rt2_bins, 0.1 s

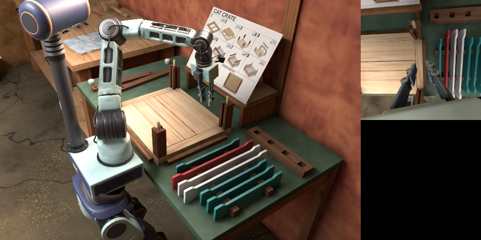R 446 -46 264, 16 4 -99, 21 -98 -1, 29. Base. Camera -308 -958 1001, 46 67 -58, 83 -56 0

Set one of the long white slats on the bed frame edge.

0 122 107 114 127 133 121 201 128 128 128
